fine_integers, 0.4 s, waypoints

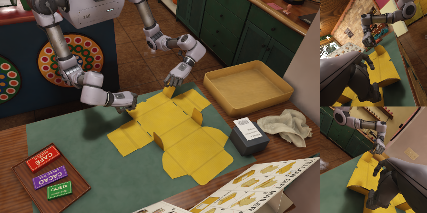R 434 -85 71, 6 30 -95, 18 93 31, 23, tips 15 20 108, 23 73 110, 5 44 74, -11 40 66, -27 38 60. L 439 168 70, 5 -31 -95, -15 94 -31, 22, tips 15 -21 108, 23 -73 110, 5 -44 74, -11 -40 66, -27 -38 60. Base. Camera 1093 -499 888, -51 47 -72, 63 77 5
43377,-8546,7123,2943,30545,4856,2310,1500,2027,10842,2328,7307,10998,500,4365,7401,-1134,4040,6572,-2705,3765,5978,43907,16774,6988,-2445,30673,-4880,2227,1529,-2110,10796,2329,-7314,10988,500,-4360,7433,-1130,-4014,6630,-2708,-3778,5954,0,0,0

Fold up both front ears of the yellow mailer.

43164,-10611,3467,2978,30844,3561,2638,1489,1769,11023,2339,7315,11000,500,4366,7410,-1144,4038,6581,-2713,3760,5978,43787,18776,3354,-2552,30890,-3623,2673,1554,-1750,11043,2330,-7259,10972,500,-4358,7386,-1132,-3969,6608,-2709,-3777,5983,-13,2,0
